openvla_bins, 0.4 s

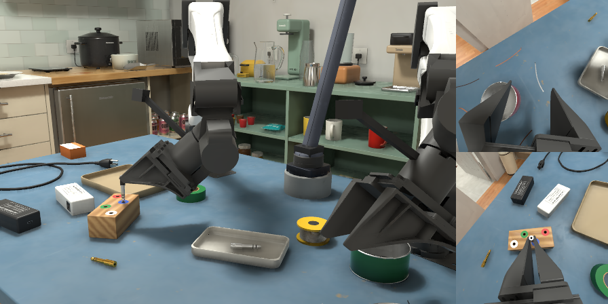R -178 42 791, -74 64 23, 9 -25 97, 8. L 130 94 521, -62 78 -9, -12 2 99, 75. Camera 1108, -1 -97 -25

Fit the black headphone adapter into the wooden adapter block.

128 141 132 129 127 128 16 128 128 128 128 128 128 255
